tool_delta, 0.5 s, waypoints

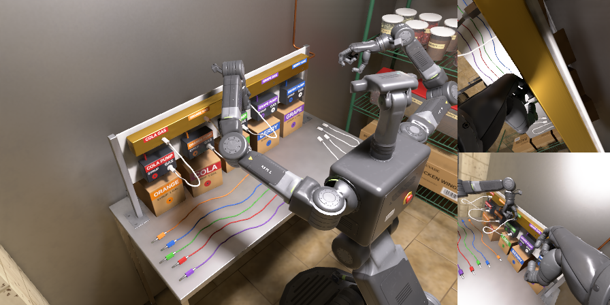R 423 644 1236, -46 88 -12, -86 -41 30, 18, tips 17 24 106, 17 70 108, 6 44 74, -10 40 66, -22 39 59. L 30 754 1220, 52 54 67, 40 -84 37, 0, tips 13 -38 104, 18 -60 108, 6 -45 63, -10 -43 56, -22 -41 51. Base. Camera 1103, -4 64 77, 100 6 0

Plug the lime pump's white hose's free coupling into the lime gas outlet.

R497503502500500500500t500500500i500500500m500500499r500500500l500500499 L496499497500500500500t508477484i507528479m500500501r500499499l500500500 B500500500
